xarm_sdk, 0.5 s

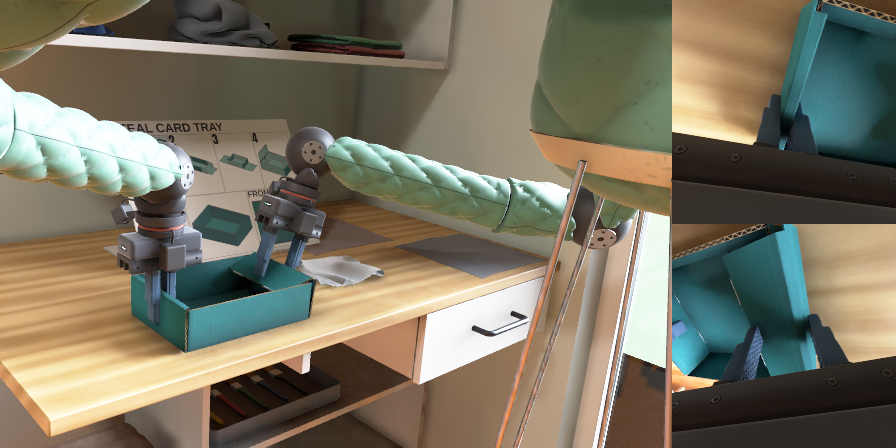R 663 -74 860, 4 31 -95, -11 -94 -32, 51. L 687 135 834, 0 0 -100, -12 -99 0, 9. Base. Camera -83 670 1221, 62 -74 -25, -75 -65 7
right.set_servo_cartesian([662.6, -73.7, 859.8, -161.6, 0.0, -6.8])
right.set_gripper_position(392)
left.set_servo_cartesian([686.8, 134.7, 834.2, -179.8, 0.1, -6.8])
left.set_gripper_position(69)
base.move(0.0, 0.0, 0.0)

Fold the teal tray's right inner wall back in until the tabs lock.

right.set_servo_cartesian([662.3, -75.3, 846.8, -169.2, 0.0, -6.8])
right.set_gripper_position(278)
left.set_servo_cartesian([686.9, 134.7, 833.6, -179.8, 0.2, -6.8])
left.set_gripper_position(0)
